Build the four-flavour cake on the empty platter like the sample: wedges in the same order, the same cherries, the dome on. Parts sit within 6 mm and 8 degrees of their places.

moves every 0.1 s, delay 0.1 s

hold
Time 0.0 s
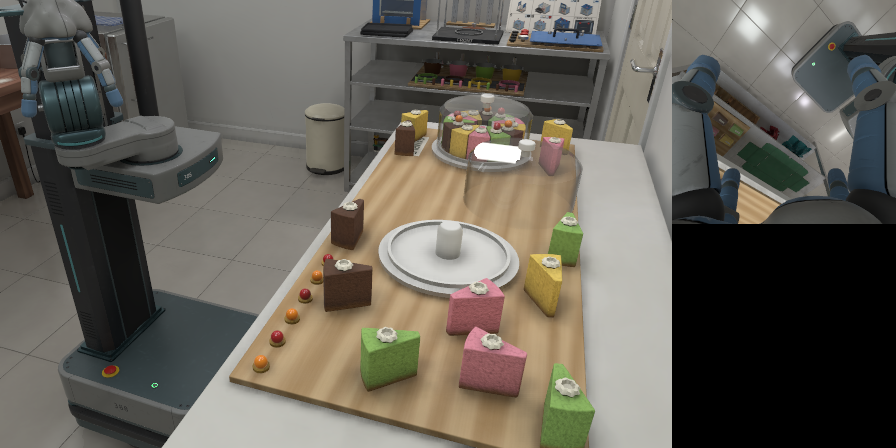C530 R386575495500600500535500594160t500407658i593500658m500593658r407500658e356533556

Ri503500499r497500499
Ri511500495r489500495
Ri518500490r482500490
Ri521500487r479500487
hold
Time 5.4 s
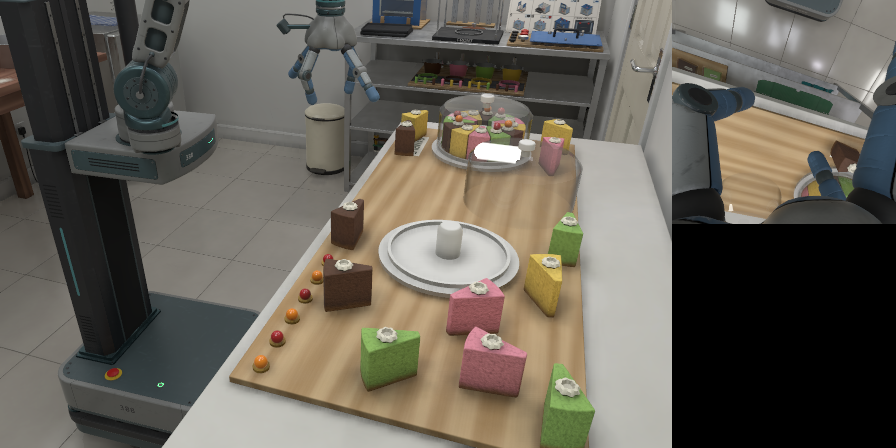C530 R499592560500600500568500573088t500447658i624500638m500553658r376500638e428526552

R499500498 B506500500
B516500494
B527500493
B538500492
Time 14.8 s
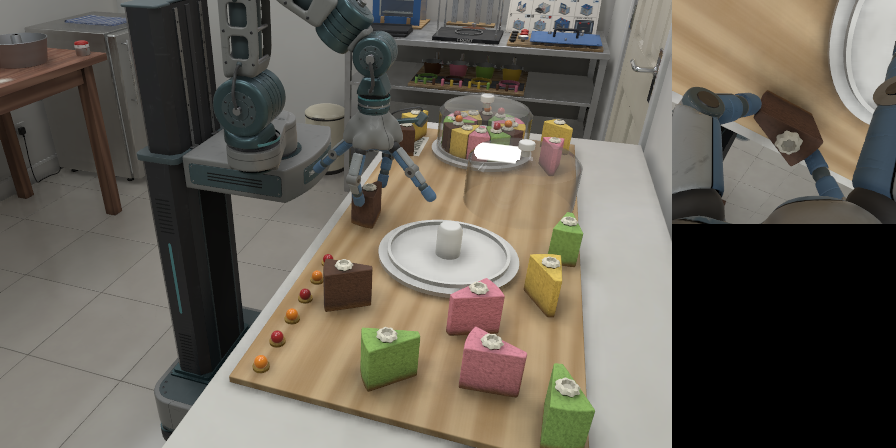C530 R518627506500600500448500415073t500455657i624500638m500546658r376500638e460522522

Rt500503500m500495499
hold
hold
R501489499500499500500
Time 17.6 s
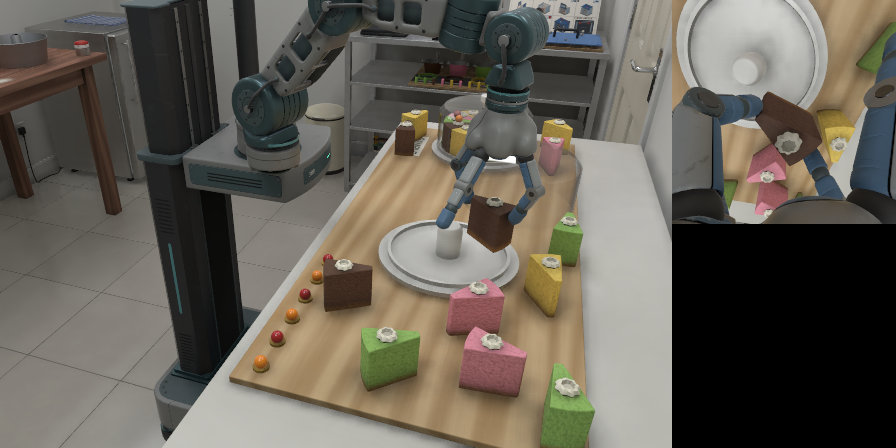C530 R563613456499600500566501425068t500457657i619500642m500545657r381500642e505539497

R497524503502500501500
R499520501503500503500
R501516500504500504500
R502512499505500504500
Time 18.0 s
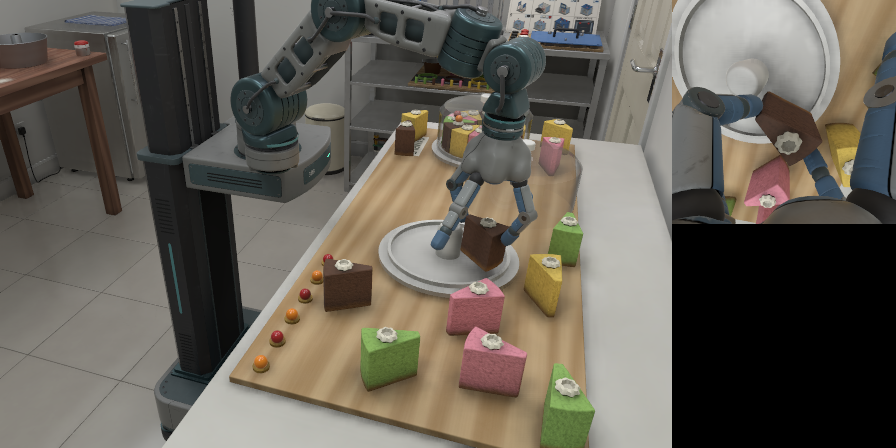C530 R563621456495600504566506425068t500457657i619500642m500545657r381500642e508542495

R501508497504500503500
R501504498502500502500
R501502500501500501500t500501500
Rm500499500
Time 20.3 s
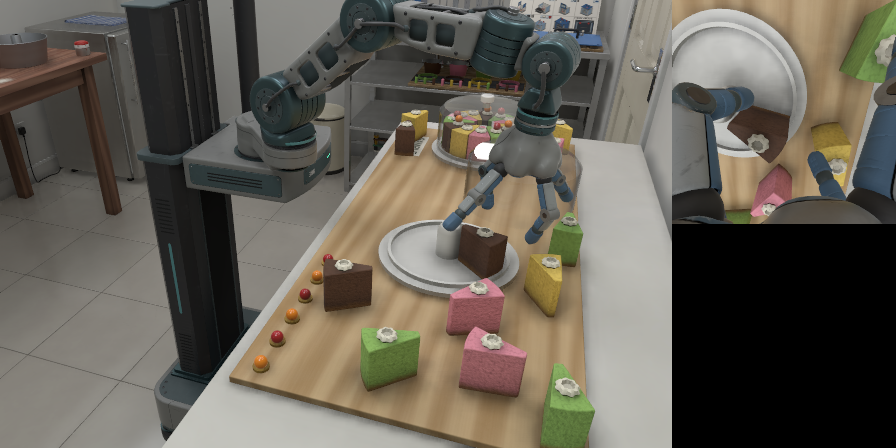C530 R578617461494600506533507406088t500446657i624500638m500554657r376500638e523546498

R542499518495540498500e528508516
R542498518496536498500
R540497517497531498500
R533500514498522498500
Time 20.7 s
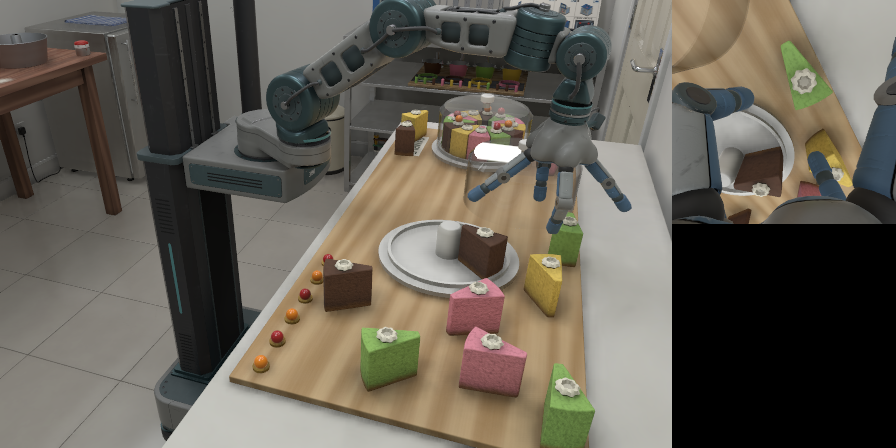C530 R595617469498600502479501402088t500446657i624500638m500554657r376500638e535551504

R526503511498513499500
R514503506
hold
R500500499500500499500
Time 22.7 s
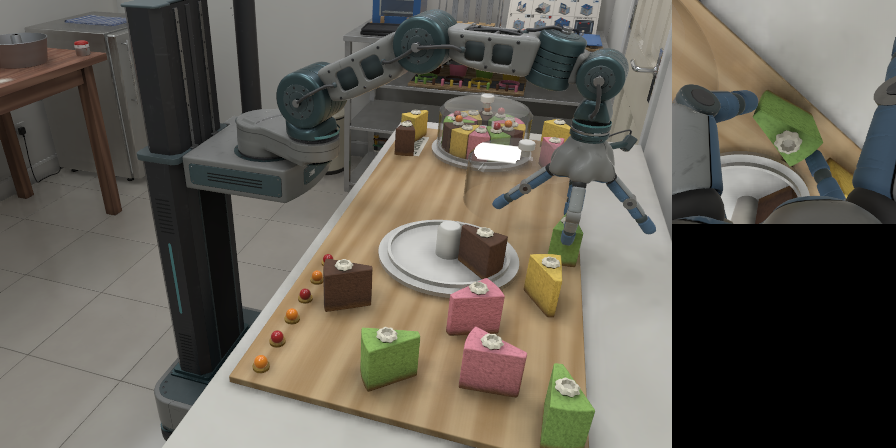C530 R604627472500600500464500407076t500453657i624500638m500548657r376500638e541556506

Rt500499500m500499500
Rt500501500i498500502m500496499r501500501
Ri495500504r503500502
Rt500503499i494500505r503500503
Ri495500504r504500503
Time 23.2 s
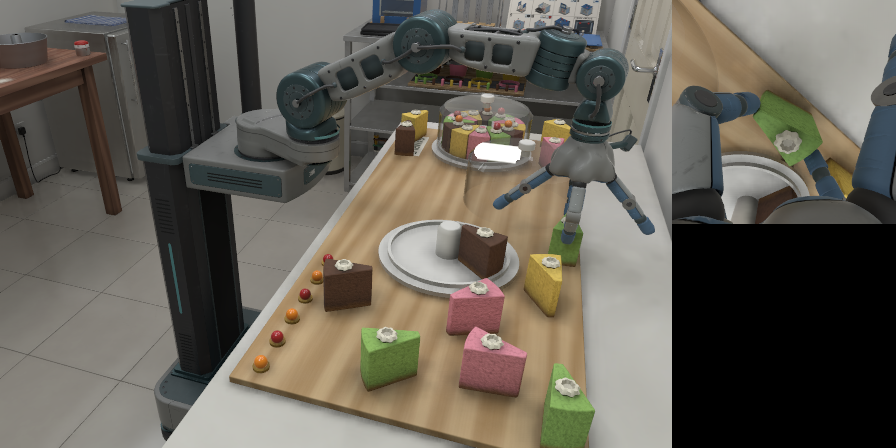C530 R604627472500600500464500407073t500454657i620500642m500545657r378500640e541556506

Ri496500503r506500505
Rt500502500r504500504
Ri498500502r504500503
R499495500500498500500
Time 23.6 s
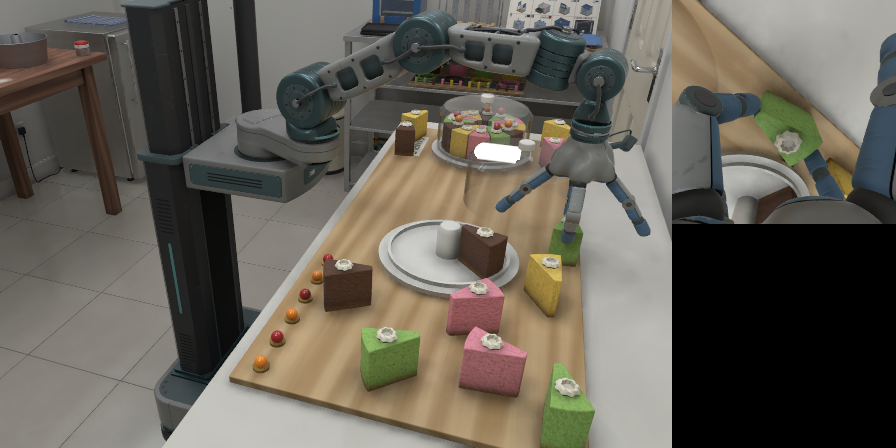C530 R604627472500600500464500407072t500455657i616500644m500545657r383500644e541556506

R499486500500495500500i499500501r501500500
R498477501500487500500r501500500
R496473501500476500500
R493473502500467501500
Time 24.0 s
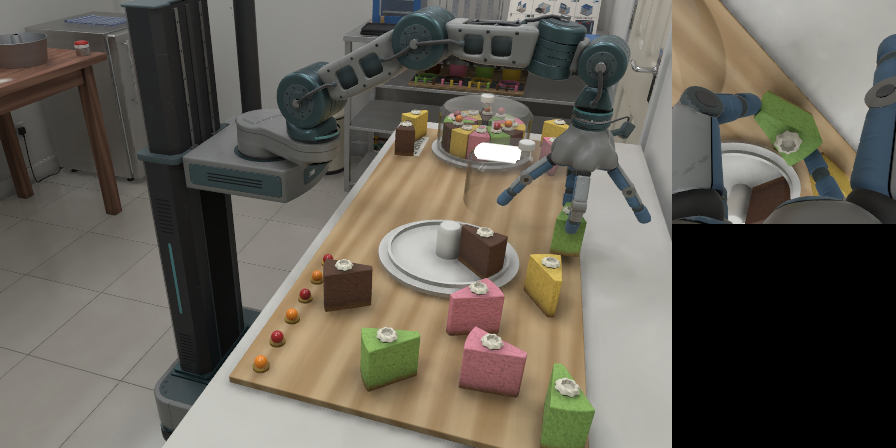C530 R603617472500600500488500401071t500455657i615500646m500545657r385500645e539554506

R490474502500463501500
R488477504500461500500
R486480504500460500500
R484484503500460501500
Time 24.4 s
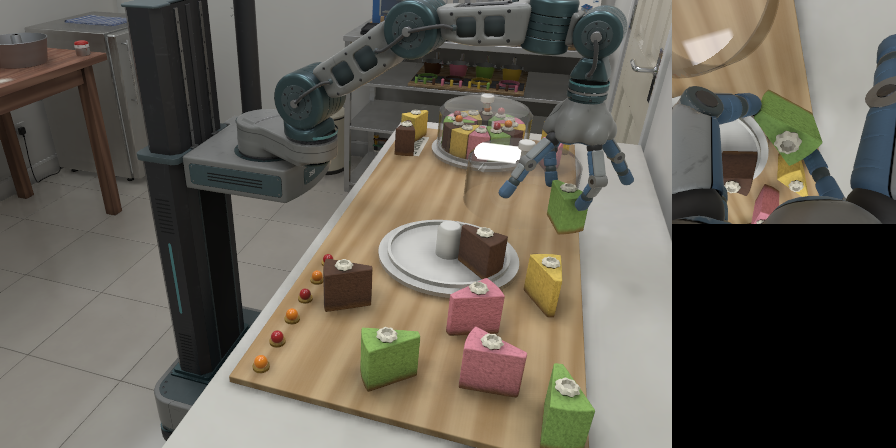C530 R598608474500600500543500410071t500455657i615500646m500545657r385500645e534548507

R484487504500460501500
R483488505500460501500
R481489505500460500500t500502500m500497500
R480492505500460500500e478489498
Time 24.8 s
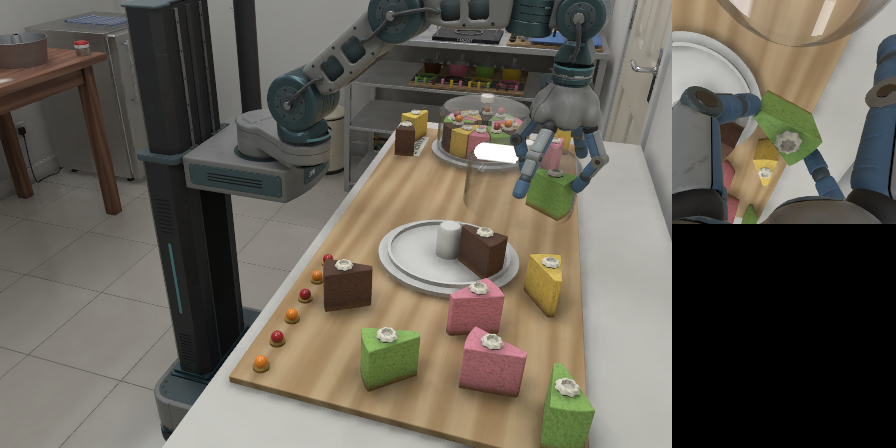C530 R591604475500600500582500442071t500455657i615500646m500545657r385500645e527542508

R480494505500461501500e478491499
R479496505500461501500m500497500e479490501
R479498506501460500500t500502500
R478498506501460500500m500496499
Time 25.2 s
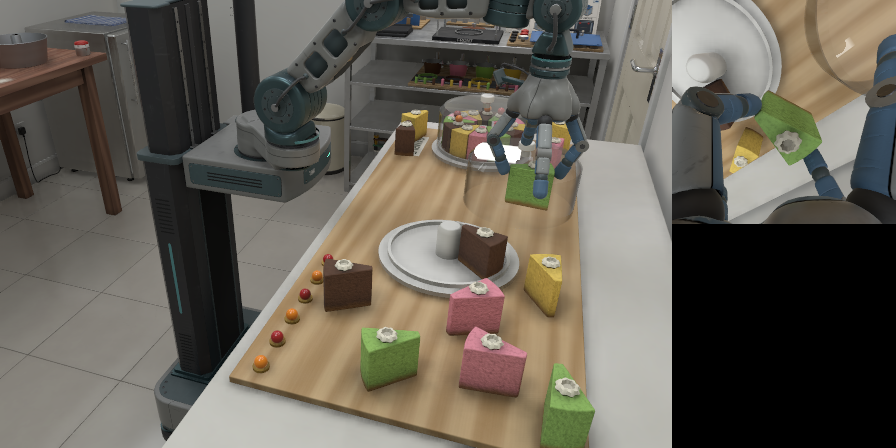C530 R583603478500600500600500496070t500456657i615500646m500545658r385500645e517538508

R475497505500460501500
R474497506500462501500
R474497507500464500500
R475499506500470500500
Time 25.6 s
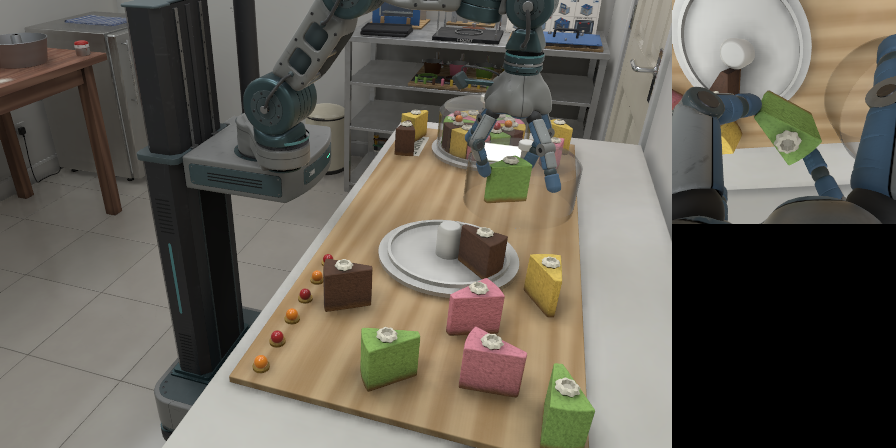C530 R571601480500600500584500554069t500456658i615500646m500544657r385500645e506533509

R478502505500479500500
R485503504500488501500
R493502502
Rt500503499
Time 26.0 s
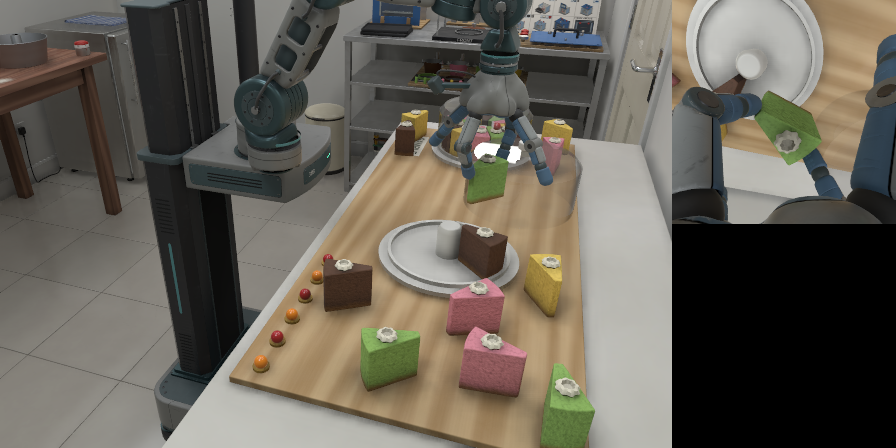C530 R566602481500600499575500566069t500456658i615500646m500544657r385500645e500530510

hold
hold
R499510499
R498521498501500501500
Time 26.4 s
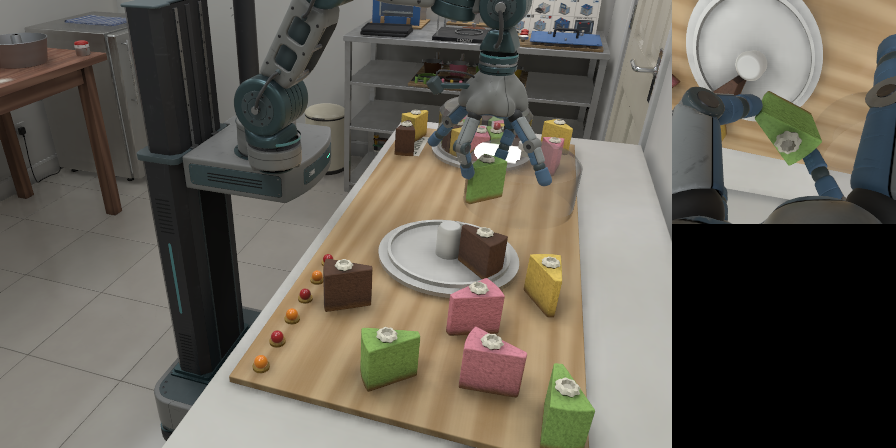C530 R565605481500600500575501566068t500457657i615500646m500544657r385500645e500530510

R497528497501500502500
R497528497500500502500
R497529498498500503500
R498528499496500504500
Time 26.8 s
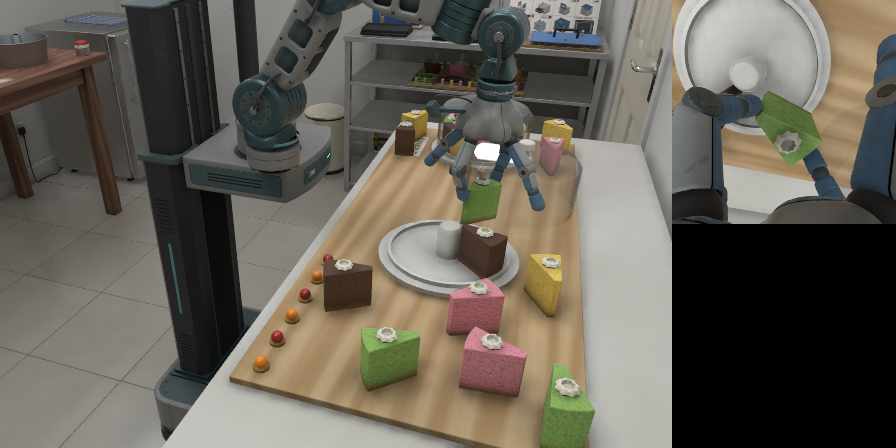C530 R564616480496600499575503566068t500457657i615500646m500544657r385500645e503533509

R501523501495500505500
R502516502494500506500
R501508502
Rt500501500m500498500
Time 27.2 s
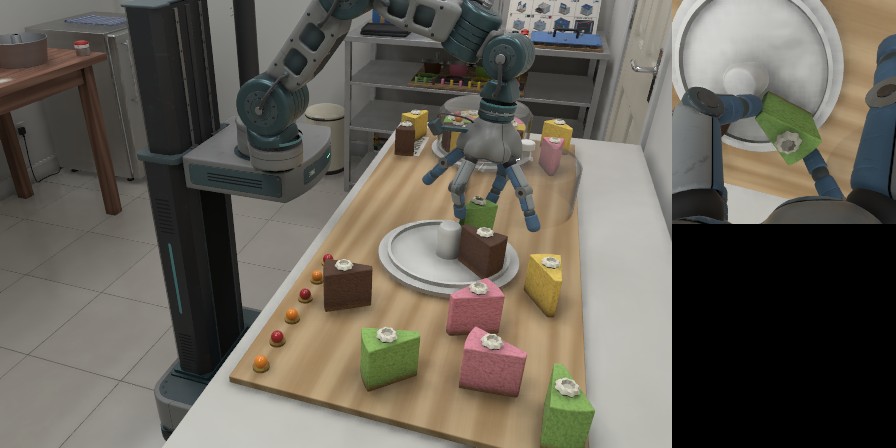C530 R564623480489599493574513566068t500457657i615500646m500544657r385500645e509535511

Rm500499500
Rt500499500m500501500
Rt500497500m500503500
Rt500494500m500505500
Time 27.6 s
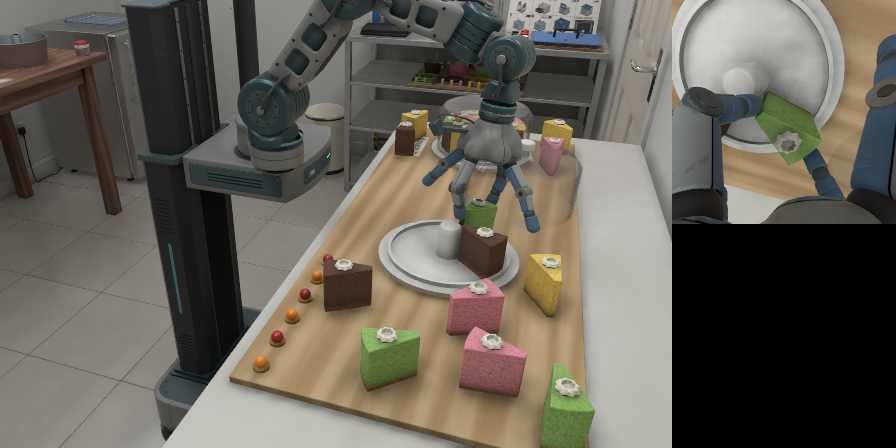C530 R564623480489599493574513566072t500455657i615500646m500546657r385500645e509535511

Rt500490500i504500497m500509500r495500497
Rt500492500i506500495r494500496
Ri507500494r493500495
Ri505500495r495500496
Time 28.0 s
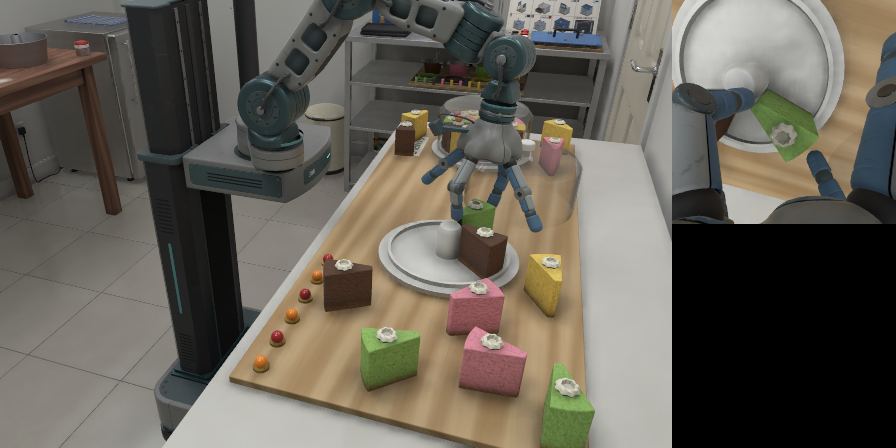C530 R564623480490599493574513566088t500446657i620500642m500553657r380500642e509535511

Ri504500497
Rr498500498
hold
Rr499500499
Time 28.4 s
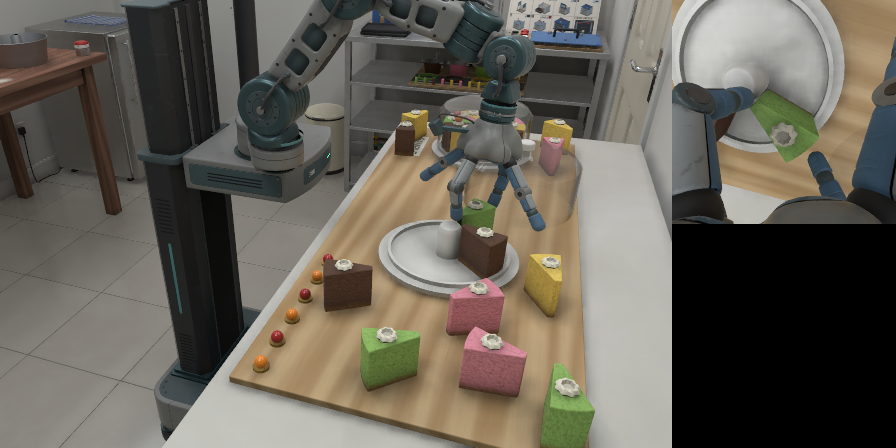C530 R564623480490599493574513566089t500446657i624500638m500554657r377500639e509535511

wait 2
R502490498500498500500t500501500
R505479494501496499500
R509474482502490497500
R513476468502484495500
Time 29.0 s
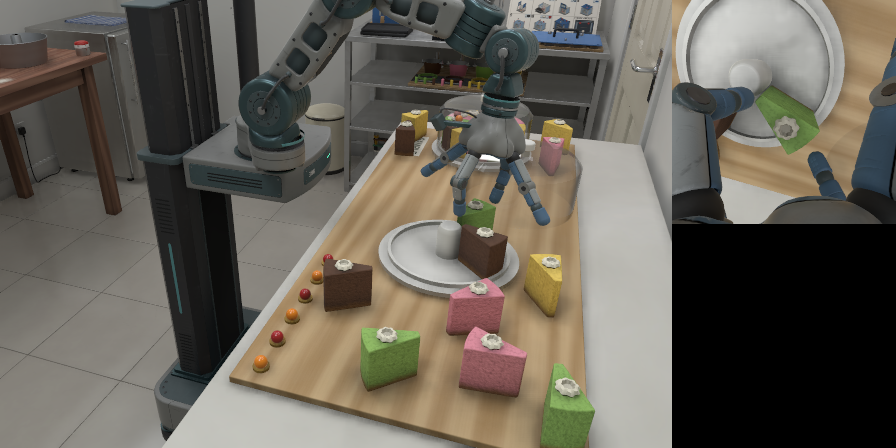C530 R566616477492599493570510571088t500447657i624500638m500554657r376500639e508534510

R516482456502476492500
R519488449502471490500
R518495444501468489500e501523461
R519502444500468489500
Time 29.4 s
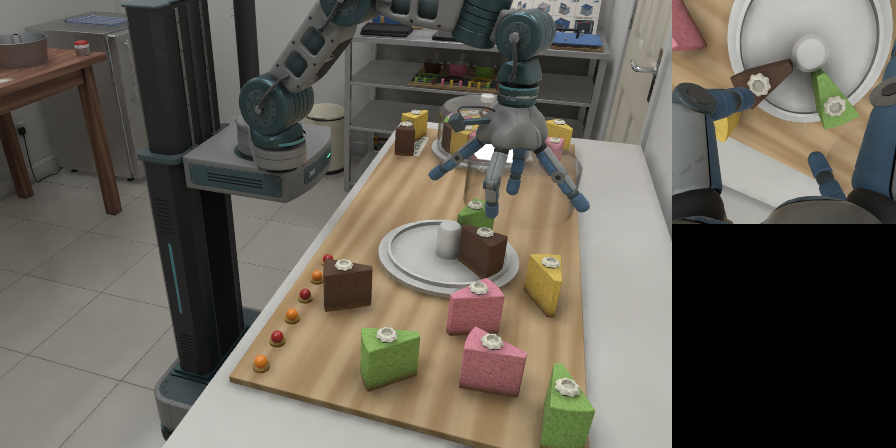C530 R574610457506600496538501593088t500447657i624500638m500554657r376500638e510540499

R517508448499473489500
R516512456499478491500
R512516468499485493500
R508518479499492496500
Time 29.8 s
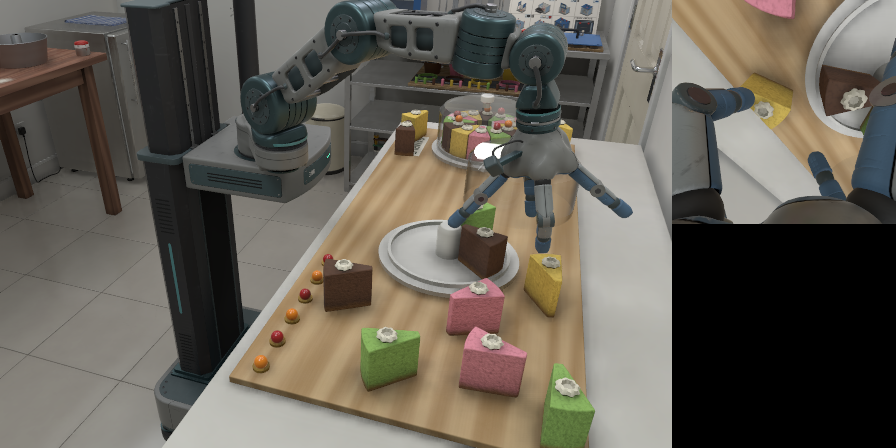C530 R581614440518598499508500600088t500447657i624500638m500554657r376500638e514552484

R503511490
hold
R501500500500500499500
hold
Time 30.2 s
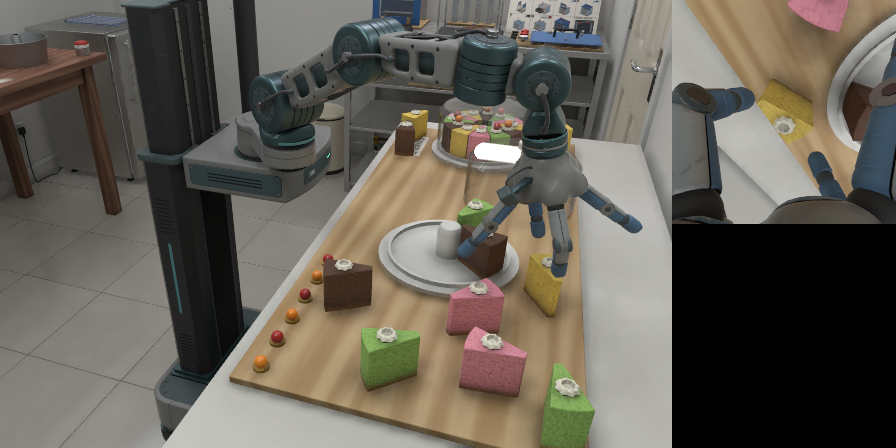C530 R582618437520598499503500600088t500447657i624500638m500554657r376500638e515555482

hold
hold
R503509500
R506519499500501500500
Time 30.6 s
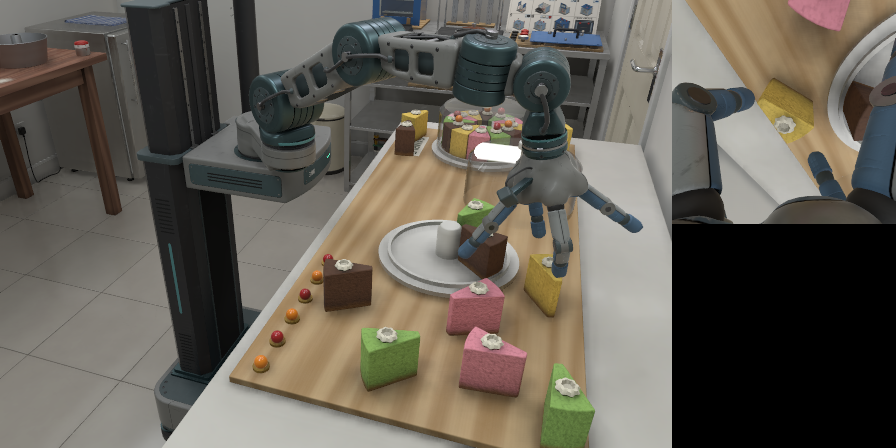C530 R582619437521598499503500600088t500447657i624500638m500554657r376500638e515556482

R507523499
R505520499
R503512500
hold
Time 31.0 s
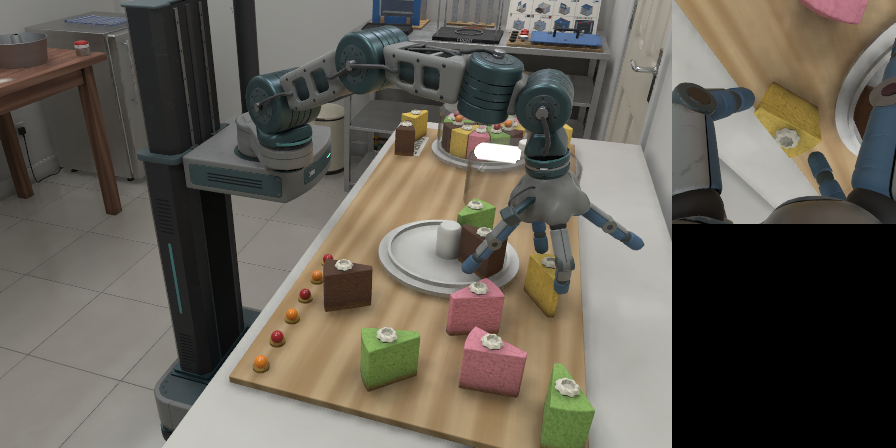C530 R585627436521598500504500600088t500447657i624500638m500554657r376500638e517559482

hold
Rt500505500m500495500
R500500500
Rt500505500
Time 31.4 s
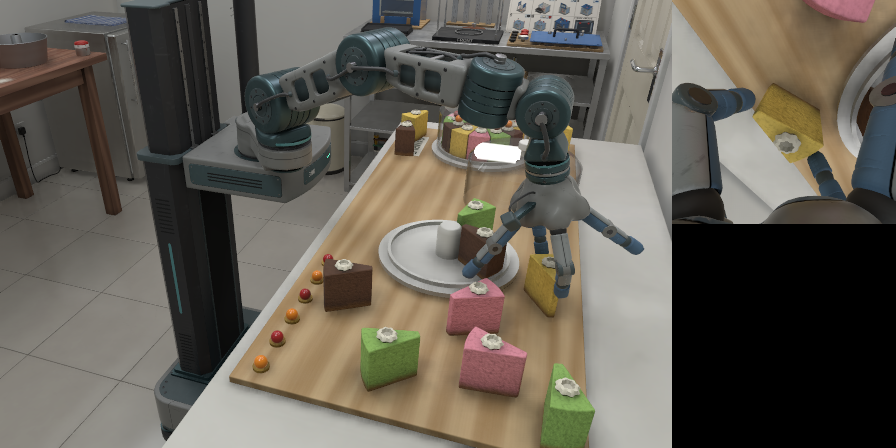C530 R585627436521598499504500600080t500451657i624500638m500550657r376500638e517559482

Rt500505500m500495500
Rt500504500m500495500
Rt500505500m500495500
Rt500500501m500499500
Rt500502500i499500501m500497500r501500501
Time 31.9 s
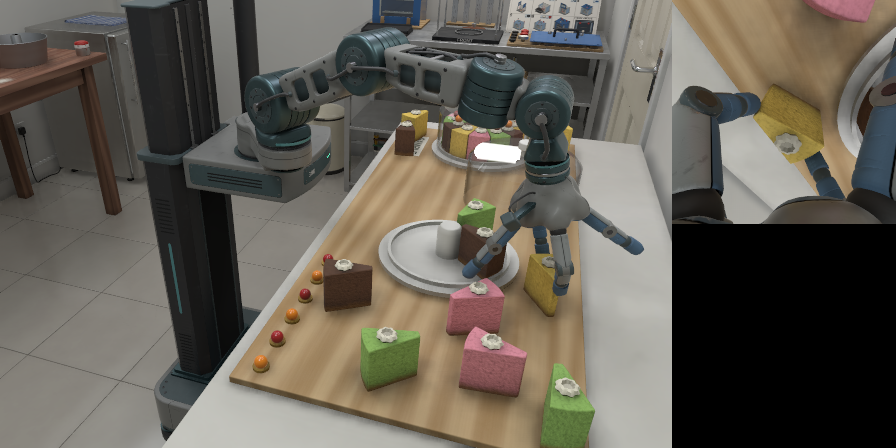C530 R585627436521598499504500600073t500455658i624500639m500547658r377500639e517559482

Ri497500502m500497499r503500502
Rt500503499i496500503m500496499r503500503
Ri496500503m500496499r504500503
Ri495500504r506500505
Rr504500503
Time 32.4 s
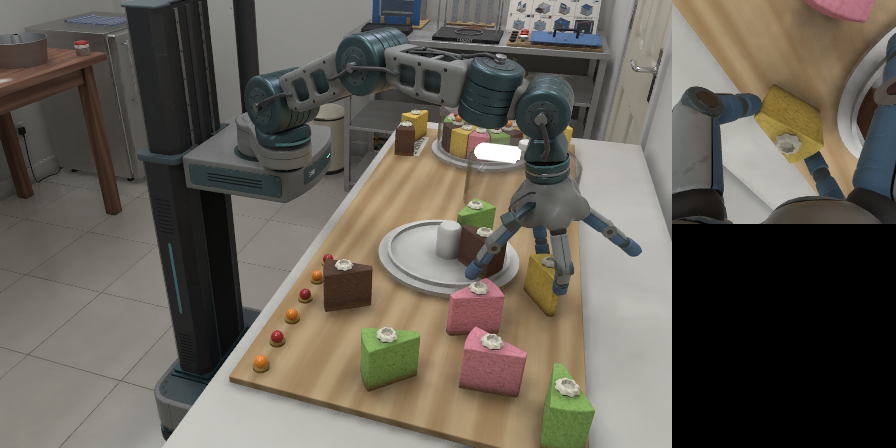C530 R585627436521598499504500600072t500455657i619500642m500546657r381500642e517559482

Rr504500503
R500495500500502500500i497500502
R500486501500505501500
R500476502501511502500
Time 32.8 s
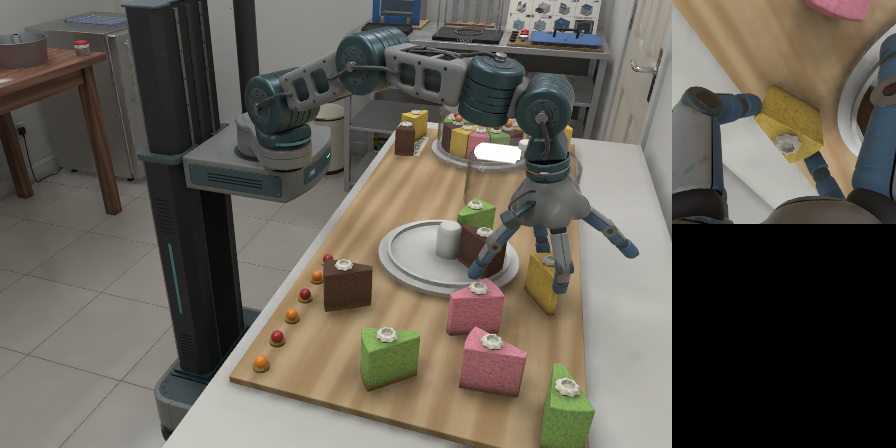C530 R585623437520598499509500600071t500456657i615500645m500546657r385500645e517558483

R499470503502519503500
R498469505502527503500
R497470507502533503500
R496472510502536504500
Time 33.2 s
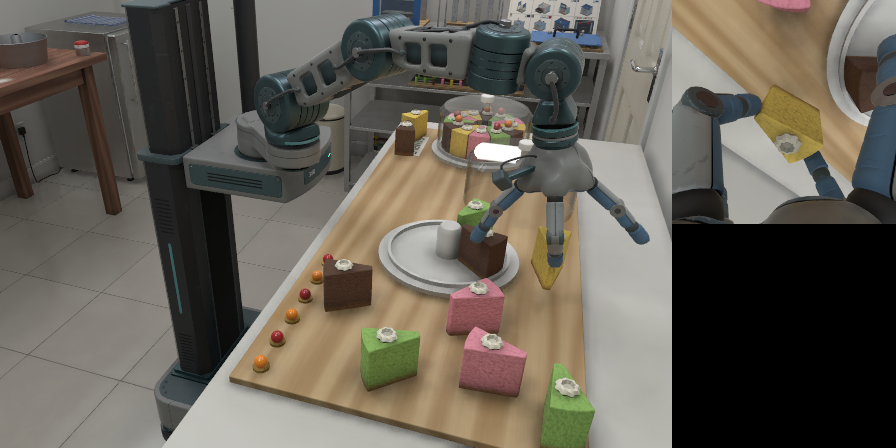C530 R584612438516599495542498591071t500456657i615500645m500545657r385500645e519552487

R495474511501536504500
R495477514500536503500
R493480516499536502500
R491484519498536502500
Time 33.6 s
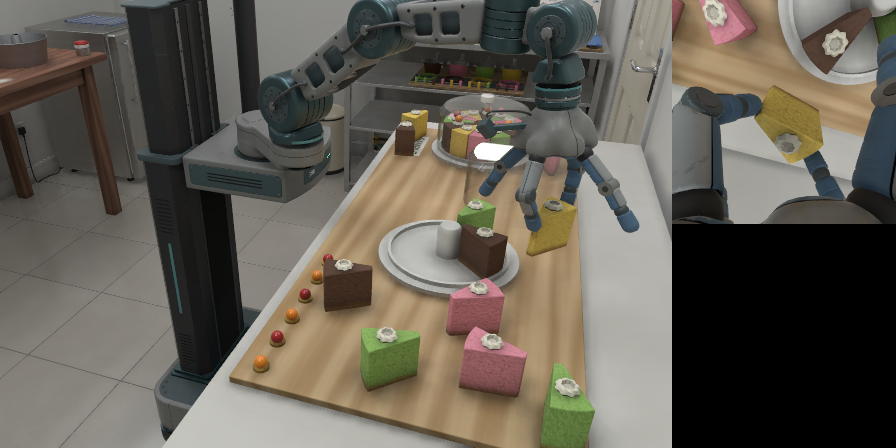C530 R581601444507599489586499552070t500456657i615500645m500545657r385500645e522545497

R489488521498536502500
R487493525497536502500
R485499527496536502500
R484503529496535501500e491486519
